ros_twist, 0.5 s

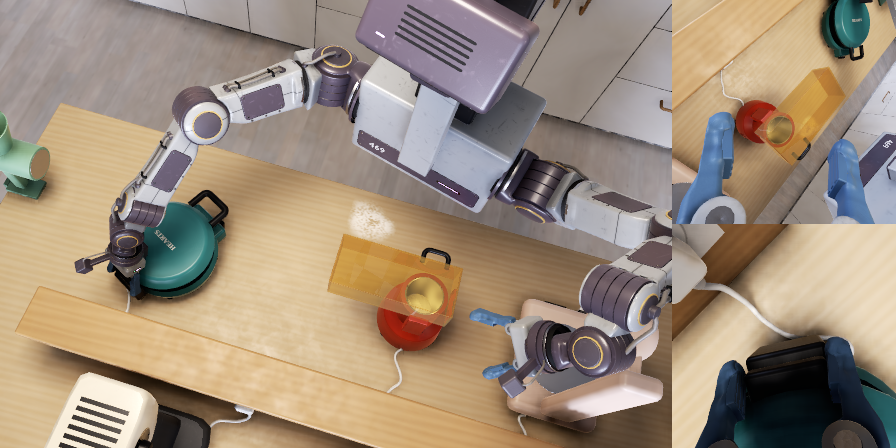R 527 -422 91, 33 -7 -94, -20 -98 0, 60. L 367 246 471, 11 -58 -81, -61 -68 40, 72. Base. Camera 677 114 1322, -38 -17 -91, -53 85 6

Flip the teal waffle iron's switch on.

right_twist: {linear: {x: -0.049, y: 0.047, z: 0.000}, angular: {x: 0.00, y: -0.01, z: 0.21}}
right_gripper: {position: 0.052}
left_twist: {linear: {x: 0.000, y: 0.000, z: 0.000}, angular: {x: 0.00, y: 0.00, z: 0.00}}
left_gripper: {position: 0.072}
cmd_vel: {linear: {x: 0.000, y: 0.000}, angular: {z: 0.000}}
